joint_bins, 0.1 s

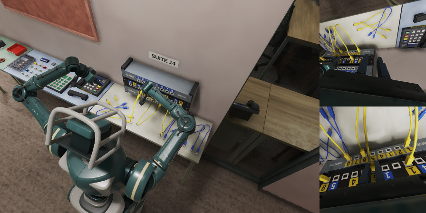R joints 107 16 -97 86 82 -80 73, 555 -19 981, 43 0 -90, 2 100 1, 14. L joints 141 71 -105 115 109 -88 22, 411 288 1109, 41 -17 -90, 40 92 0, 26. Torso joints 309. Base. Camera -128 -345 1929, 54 23 -81, 44 -90 4

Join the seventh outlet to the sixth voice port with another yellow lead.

127 127 128 124 128 129 125 0 128 128 128 128 128 128 128 60 128 128 128 128
